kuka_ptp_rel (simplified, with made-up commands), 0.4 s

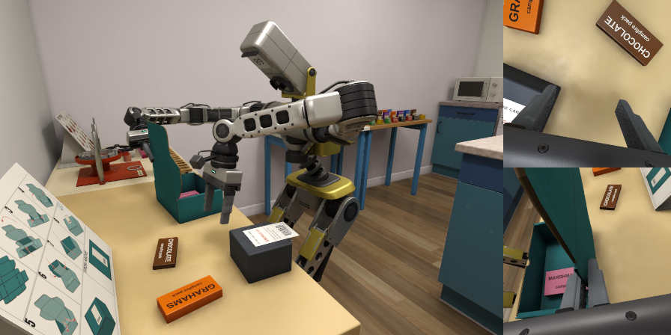R joints 88 49 -83 69 138 -81 -75, 525 -192 172, -6 79 -61, 100 6 -2, 5. L joints 117 43 -120 103 -84 69 -122, 489 203 108, 22 0 -98, 3 -100 0, 77. Torso joints 305. Base. Camera 783 815 432, -53 -80 -29, -83 56 -2

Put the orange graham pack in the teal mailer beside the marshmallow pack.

R: PTP_REL {A1 0.02, A2 0.01, A3 0.00, A4 0.05, A5 -0.01, A6 0.02, A7 0.04}
R: GRIP(0.0)
L: PTP_REL {A1 -8.39, A2 -2.10, A3 2.27, A4 -26.33, A5 4.25, A6 -0.44, A7 -23.40}
